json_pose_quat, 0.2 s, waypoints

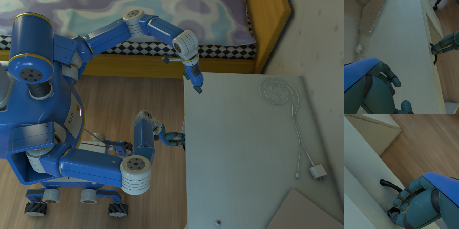R 595 -29 88, 99 5 -10, -9 -12 -99, 12, tips 15 35 123, 23 61 126, 6 62 126. L 609 128 295, -2 37 -93, -60 74 31, 19, tips 17 -23 106, 17 -71 107, 6 -44 74. Base. Camera 469 -597 1231, 5 52 -85, 100 -1 6
{"right": {"position": [0.595, -0.029, 0.088], "rotation": [0.459, -0.564, 0.479, -0.491], "gripper": 0.012, "thumb": [0.015, 0.035, 0.123], "index": [0.023, 0.061, 0.126], "middle": [0.006, 0.062, 0.126]}, "left": {"position": [0.609, 0.128, 0.295], "rotation": [0.051, -0.311, 0.932, 0.181], "gripper": 0.019, "thumb": [0.017, -0.023, 0.106], "index": [0.017, -0.071, 0.107], "middle": [0.006, -0.044, 0.074]}, "base": [0.000, 0.000, 0.000]}

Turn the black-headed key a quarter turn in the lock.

{"right": {"position": [0.574, -0.030, 0.086], "rotation": [0.457, -0.564, 0.480, -0.494], "gripper": 0.020, "thumb": [0.013, 0.026, 0.125], "index": [0.023, 0.060, 0.126], "middle": [0.006, 0.061, 0.126]}, "left": {"position": [0.609, 0.127, 0.295], "rotation": [0.050, -0.316, 0.930, 0.178], "gripper": 0.020, "index": [0.017, -0.071, 0.108]}, "base": [0.001, 0.000, 0.001]}
